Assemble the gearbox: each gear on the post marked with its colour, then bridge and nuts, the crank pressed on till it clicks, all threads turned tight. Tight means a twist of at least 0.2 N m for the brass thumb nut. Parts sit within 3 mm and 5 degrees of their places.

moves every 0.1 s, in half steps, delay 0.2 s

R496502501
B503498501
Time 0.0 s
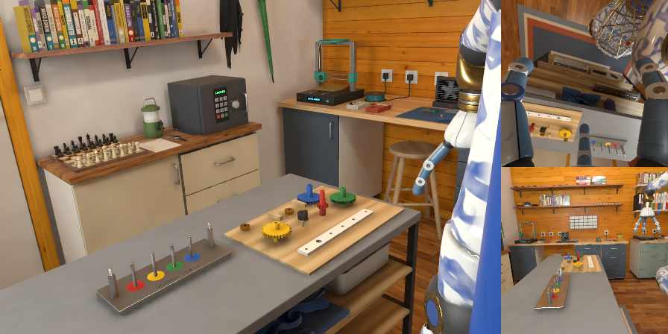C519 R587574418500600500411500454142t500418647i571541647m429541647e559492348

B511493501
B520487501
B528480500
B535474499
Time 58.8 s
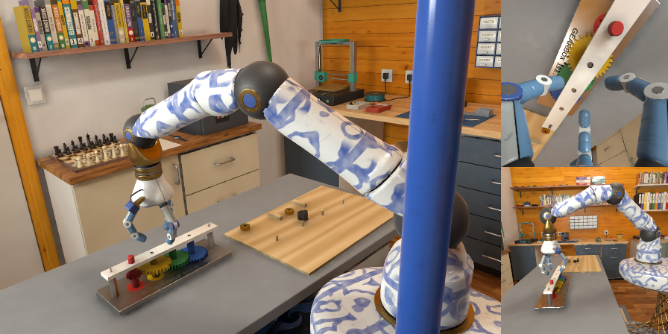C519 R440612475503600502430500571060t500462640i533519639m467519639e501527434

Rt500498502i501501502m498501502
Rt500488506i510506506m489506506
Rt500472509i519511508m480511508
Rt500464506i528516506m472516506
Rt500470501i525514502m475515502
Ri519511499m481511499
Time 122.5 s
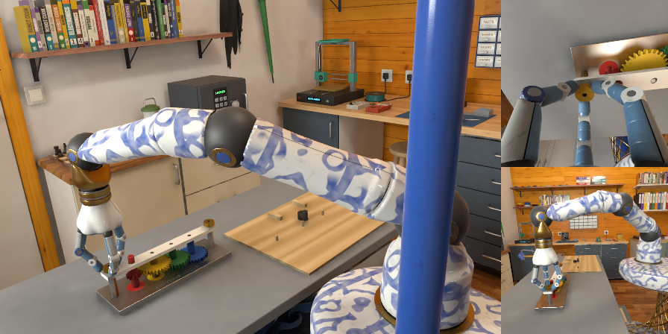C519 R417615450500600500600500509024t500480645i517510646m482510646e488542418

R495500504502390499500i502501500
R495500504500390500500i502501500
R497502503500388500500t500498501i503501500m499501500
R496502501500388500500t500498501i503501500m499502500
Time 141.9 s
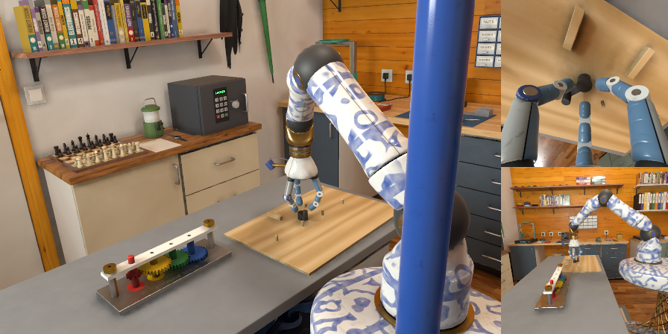C519 R529625532501600501579499562036t500475647i522513647m478514646e528524465

R499516504498500501500
R499528504496502501500t500503500i497498500m502498500
R499532504t500505500i495497500m504497500
R499528504t500505500
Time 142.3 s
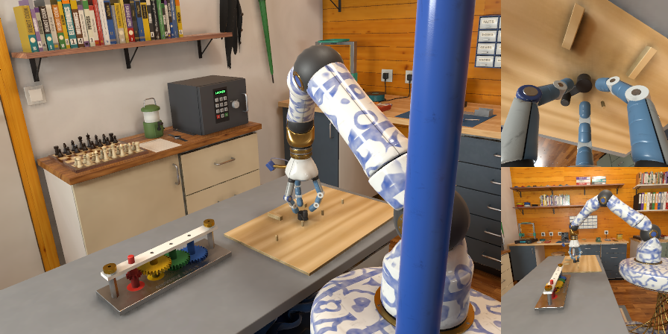C519 R529626532500600500579500562036t500475647i522513647m478514646e528525466

R499516504t500505500i495497500m504497500
Rt500505500i495497500m504497500
Rt500500499i500499500m504497500
Rt500499499i500500499m504498500
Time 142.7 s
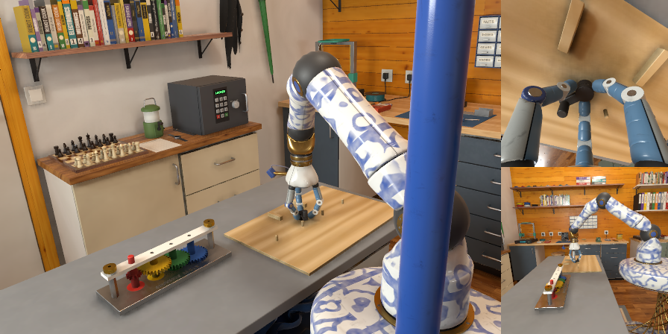C519 R529631532500600499579501561026t500480647i518511647m482511647e528528468

R499500503t500506498i493496497m504498498
R497482503t500513496i485491493m511494494
R492458501t500515494i482489491m514492491
R481438492
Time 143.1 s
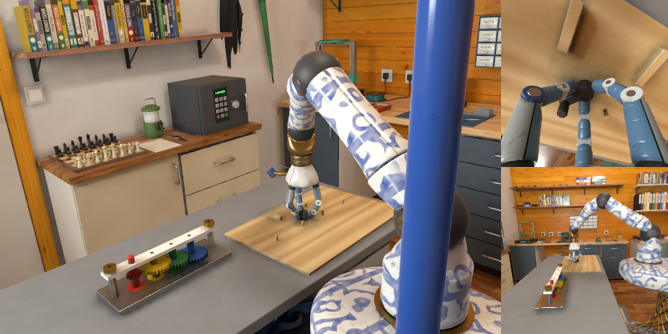C519 R529631532500600499579501561023t500480646i518510647m484509647e528527467

R464432480m514492492
R447438466t500514494m515491492
R434448458t500516492i481487488m517490490
R426462452t500517492i479486487m519489489e485454427
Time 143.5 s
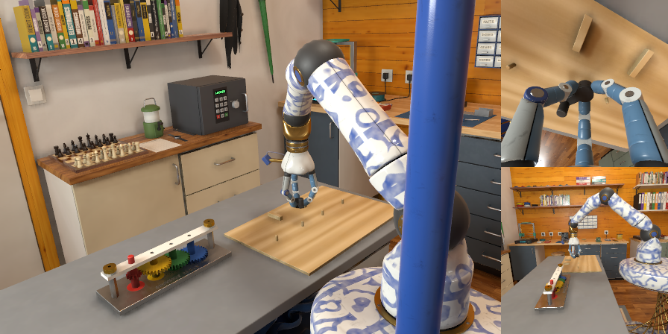C519 R525619529500600500579500561020t500482647i516510647m485509646e528521461

R420474448t500515493i481487489m517490490
R417482445t500513494i484489491m513492492
R415488443
R412494440
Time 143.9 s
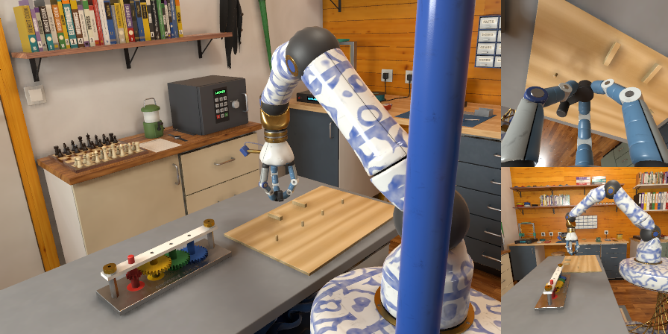C519 R510609518500600500579500561020t500482647i516510647m485508646e523515450

R412500440
R412500440
R409500439
R409502439
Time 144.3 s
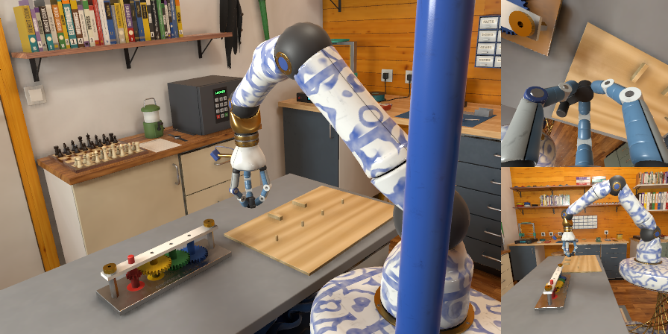C519 R491607505500600500579500561020t500482647i516510647m485508646e518513441

R409504439
R409504439498500501500
R410502441
R410502441
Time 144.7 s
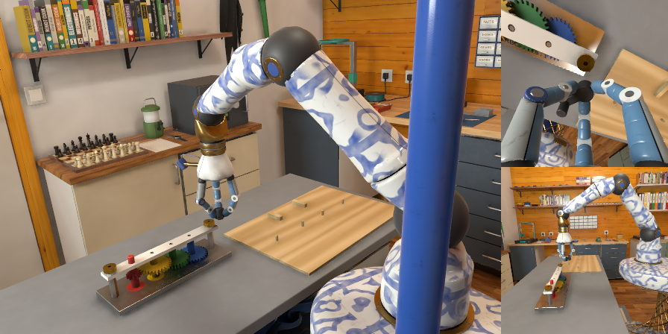C519 R472607491500600500579500561020t500482647i516510647m485508646e512515434

R409504439
R409504439
R411502438t500514493i484488490m514491492
R411502438
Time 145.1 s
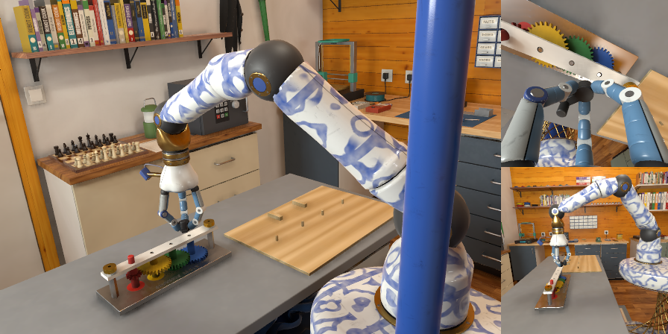C519 R452607477501600499579500561020t500482647i516510647m485508646e505519428

R412504442t500513494i485488491m513492493
R429512455t500514493i484488490m514492492
R450518470t500516493i482487489m516490491
R472514484t500518491i480486487m518489489
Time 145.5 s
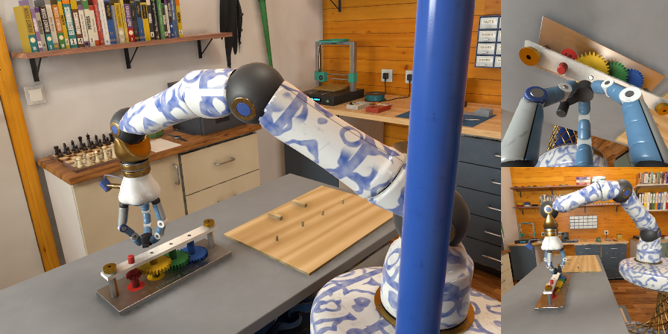C519 R433607464501600499579500561020t500482647i516509647m485508646e497528424

Rt500513494i485488491m513492493
R497502503498500501500
hold
hold
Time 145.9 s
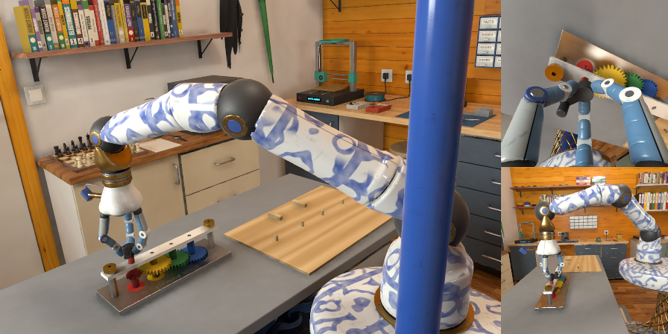C519 R427609459500600500579500561020t500482647i516509647m485508646e493532423

hold
hold
R495502504
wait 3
R497504503498500501500
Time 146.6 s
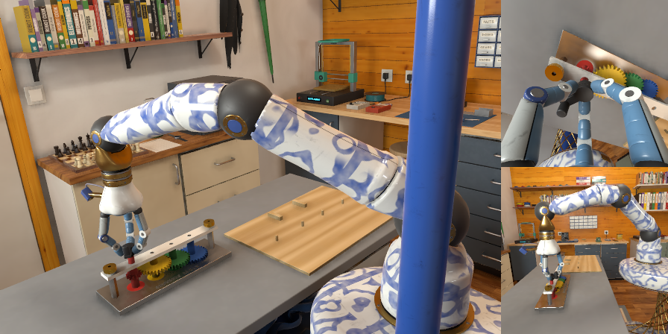C519 R427609459500600499579500561020t500481647i516509647m485508646e493532423

R497504503493500504500
R497506503491502505500
R497508503
R497510503
R497510503
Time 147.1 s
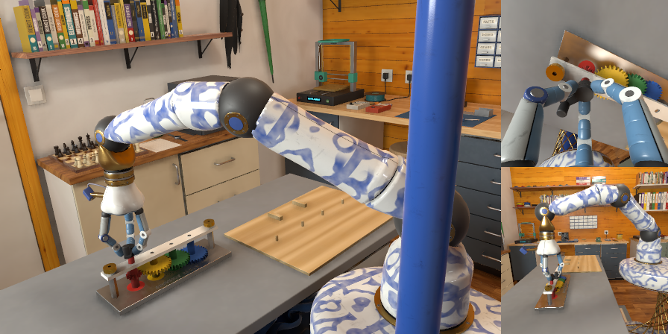C519 R427610459498600495580505560020t500481647i516509647m485508646e494532425

R497510503
R497510503
R496508501
hold
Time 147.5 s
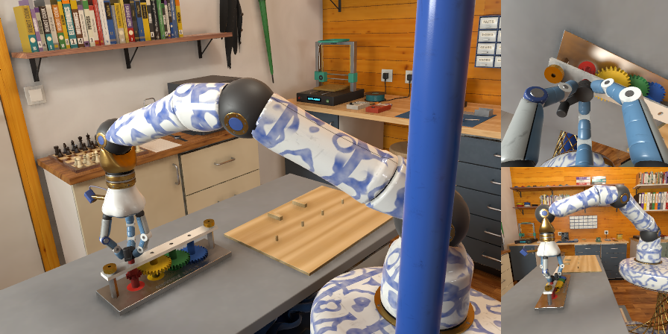C519 R427611459498600495580505560020t500481647i516509647m485508646e494532425

R497504503
hold
hold
Rm512491493
R497504503t501518490i479486487m517488489
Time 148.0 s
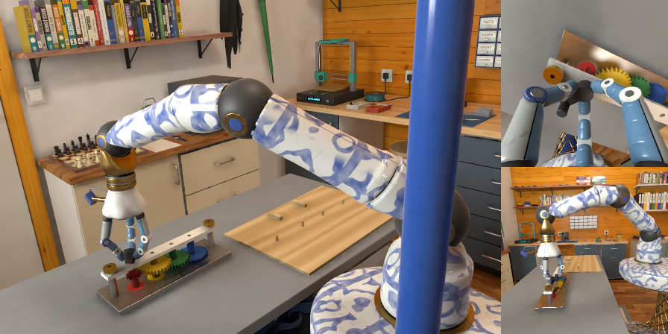C519 R427612459498600495580505560020t500481647i516509647m485508646e494532425

R497508503t501519490i478485486m519487488
R497510503t501520490
R497512503e506482473
R497514503
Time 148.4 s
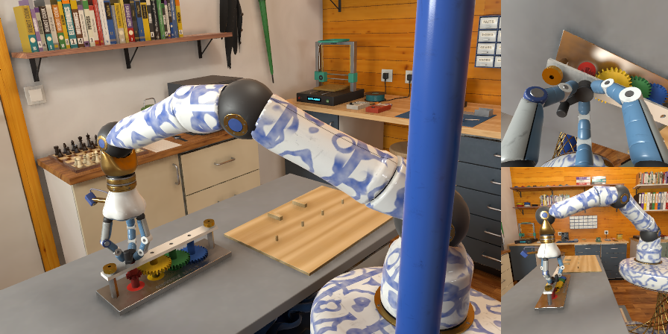C519 R427613459498600495580505560020t500482646i516509647m485508646e494532425

R495516504t501522488i475483483m522486485
R495520504t501524487i472481480m525485483
R496522501t501526485i470480478m527484481
R496522501i471480478
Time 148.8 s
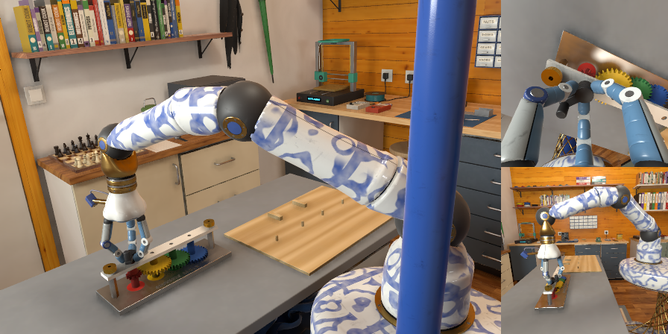C519 R427614459497600495580505560019t500482646i516509646m485507645e493533424

R497522503t501526485
Ri469482478m528485480
hold
R495518504
R497510503
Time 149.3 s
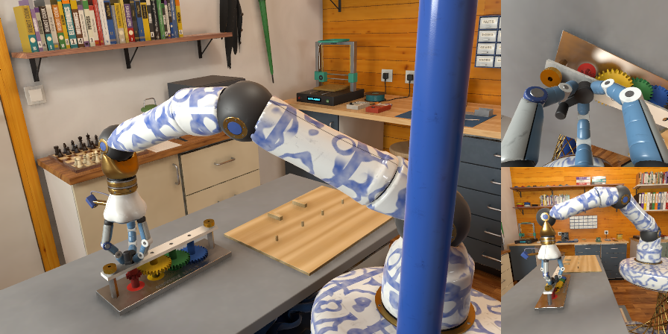C519 R427614459497600495580506560019t500482646i515510646m485507645e493533424

R497504503
R497498503
R497494503
R497494503t500523487i473482481m527487482
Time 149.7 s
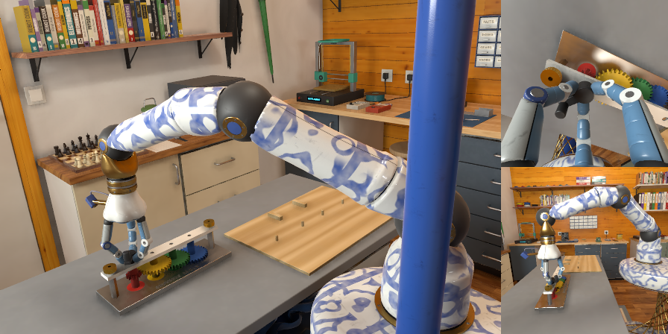C519 R427614459497600495580505560019t500482646i514510646m485507645e493533424

R497494503t500519490i477484485m523489486
Rt500522488i474482482m526487483
Rt500524487i471481479m528486480
Rt500525486i470480477m530485478
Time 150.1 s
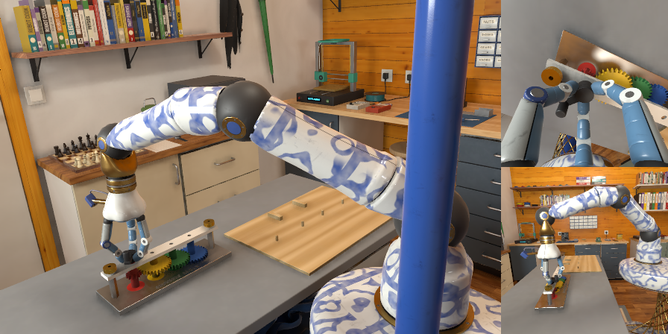C519 R427613459498600495580505560019t500482646i515511646m485507645e493533424

hold
R497498503t500513494i484489491m516492491
R497500503t500499500i500500501m500500501
R497502503i501500500m499500500
R497504503t500499500i501501500m499501500
Rt500499499i501501499m499501499
R497506503t500498499i502501499m498501499
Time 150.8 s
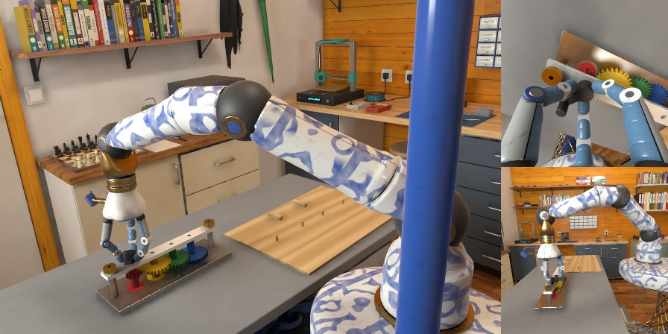C519 R427613459498600495580505560024t500480647i516512647m483508647e493533424

Rt500491499i508504499m493505499
R496502501t500488500i511505500m489507500
R496488501m491507501
R497468503i506502500
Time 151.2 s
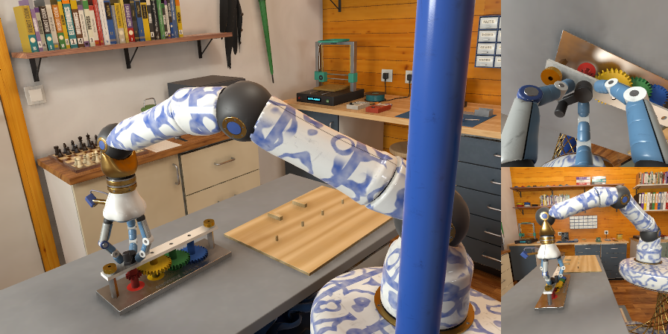C519 R427614459498600495580505560034t500474646i521514646m479511645e493533424

R499450503
R504434501
R517430495
R536436488
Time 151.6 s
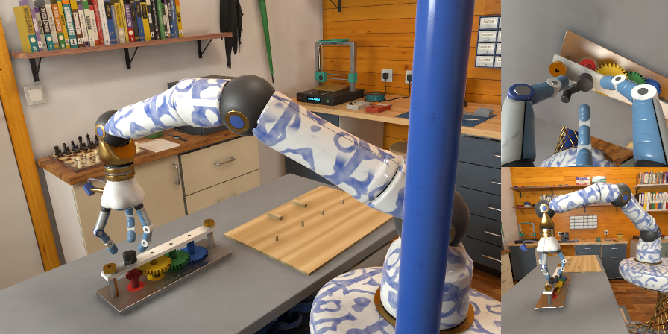C519 R427605459498600495580505560050t500467646i528517646m472516646e495531424

R551446484
R561454481
R557464482
R546474485
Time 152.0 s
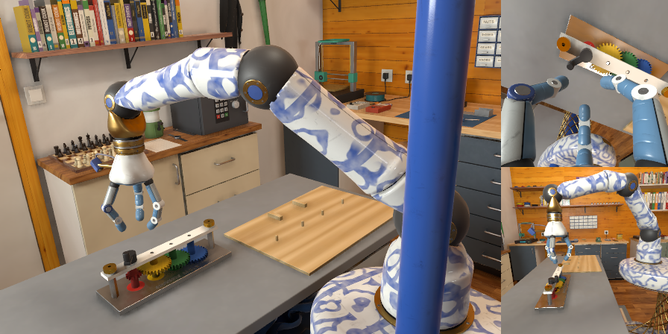C519 R436592455497600495580506560050t500467646i529517646m472516646e502520420

R529486493
R511494496
hold
hold
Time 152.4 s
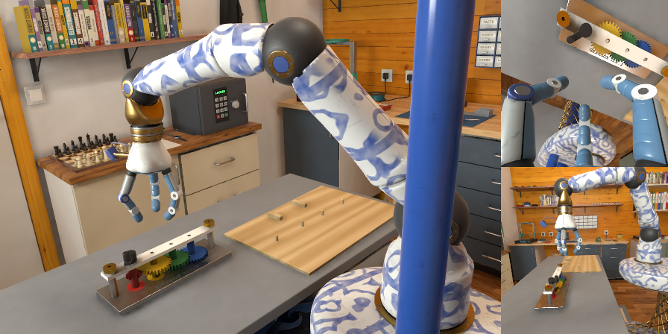C519 R445586452497600495580506560050t500467646i529517646m472516646e512510416

hold
hold
hold
hold
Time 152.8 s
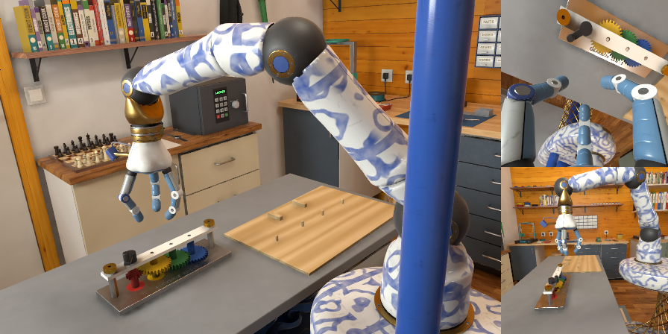C519 R446586452498600494580505560050t500467646i529517646m472516646e512510416

hold
hold
hold
hold
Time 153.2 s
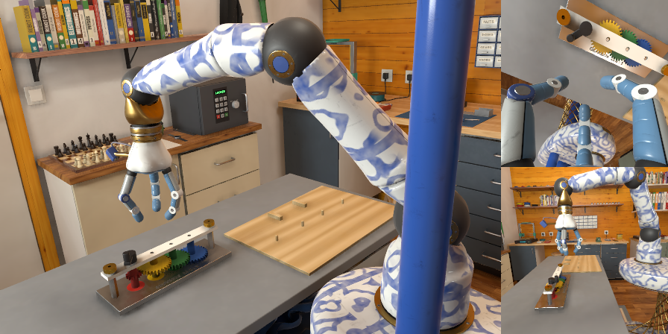C519 R446586452498600494580505560050t500467646i529517646m472516646e512510416

hold
hold
hold
hold
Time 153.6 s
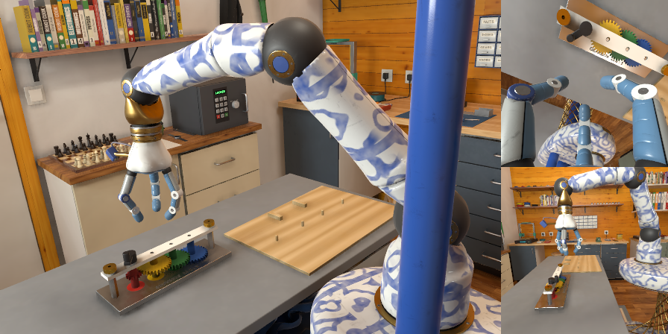C519 R446586452498600494580505560050t500467646i529517646m472516646e512510416

done
